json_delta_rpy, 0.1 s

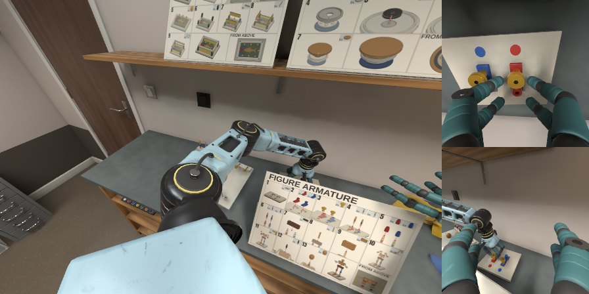R 643 164 337, 21 97 -8, 98 -21 0, 112, tips 19 -66 131, 19 66 131, -19 66 131, -19 -66 131. L 578 416 72, 14 12 -98, -78 62 -3, 34, tips 19 25 131, 19 -25 131, -19 -25 131, -19 25 131. Base. Head 72 38. Camera 81 84 655, 23 75 -62, 95 -30 0

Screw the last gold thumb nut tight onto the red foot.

{"left": {"position": {"x": 0.1, "y": -0.2, "z": -0.3}, "rotation": {"roll": -0.1, "pitch": 0.0, "yaw": 0.3}}}
